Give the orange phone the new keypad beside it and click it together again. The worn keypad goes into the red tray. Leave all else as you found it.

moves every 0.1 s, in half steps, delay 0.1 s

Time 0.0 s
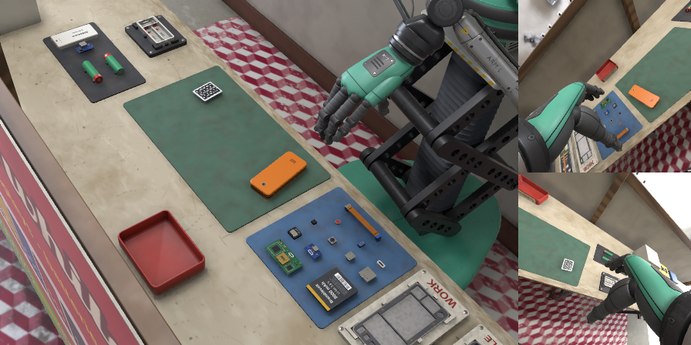C549 R493667531499600500410499457096t515488623i521606624m504606625r487607622l472604602e533657615 L542669432499600500591501542096t515512623i521394624m504394625r488393622l472396602e631665409

hold
B502501501
B507504505
B514508509
B521511514
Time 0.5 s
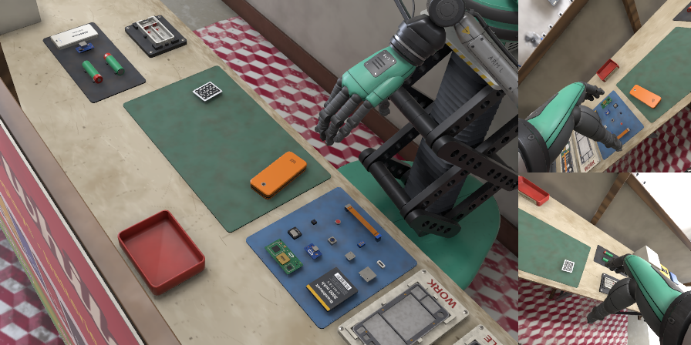C549 R492666529499600500410499457096t515488623i521606624m504606625r487607622l472604602e532657614 L543669430499600500590501543096t515512623i521394624m504394625r488393622l472396602e631665408

R497502494 L497504494 B527514518
B531517521
B535520523
B537521525
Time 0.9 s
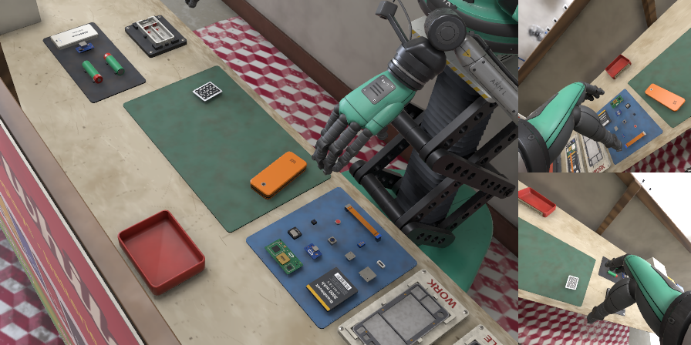C549 R485667510499600500412499452096t515488623i521606624m504606625r487607622l472604602e521657599 L540669414499600500588501548096t515512623i521394624m504394625r488393622l472396602e630665399

B538522526
B537521525
B536520524
B533518522
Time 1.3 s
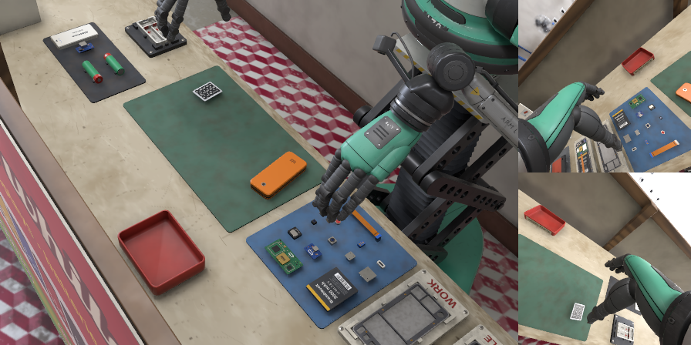C549 R477667484499600500416500445096t515488623i521606624m504606625r487607622l472604602e506657576 L539669393499600500584501554096t515512623i521394624m504394625r487393622l472396602e630665384

B529516519
B523513516
B516509512
B509505507
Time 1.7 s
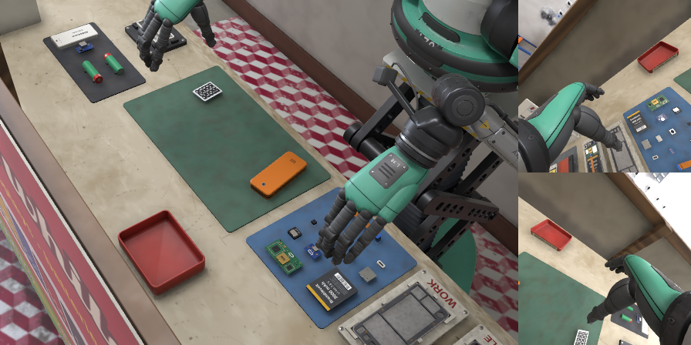C549 R472667465499600500419500441096t515488623i521606624m504606625r487607622l472604602e496657558 L539670377499600500581500558096t515512623i521394624m504394625r487393622l472396602e631665373

hold
hold
hold
hold
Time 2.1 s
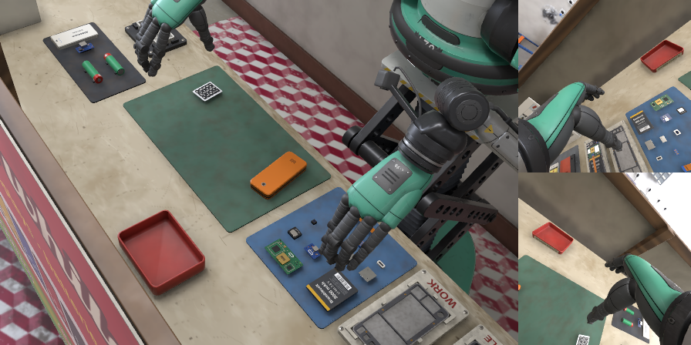C549 R472667463499600500420499440096t515488623i521606624m504606625r487607622l472604602e494657554 L539669376499600500581501559096t515512623i521394624m504394625r488393622l472396602e631665371

hold
hold
hold
hold
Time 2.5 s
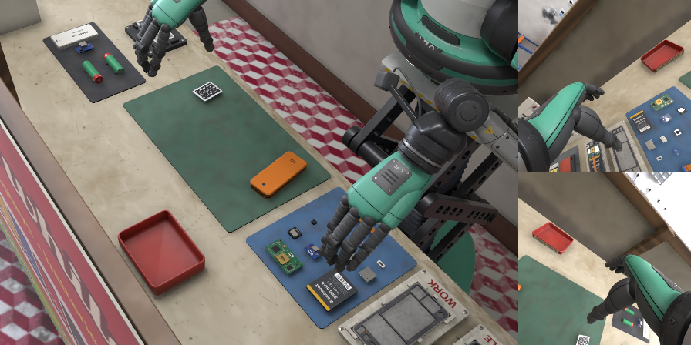C549 R472667463499600500420499440096t515488623i521606624m504606625r487607622l472604602e494657554 L539669376499600500581501559096t515512623i521394624m504394625r488393622l472396602e631665371

hold
Li501500500r500505501
Lm501500500r500528499l501515506
Li502500500m502500500r501560478l505546502
Lr502559452l507563478
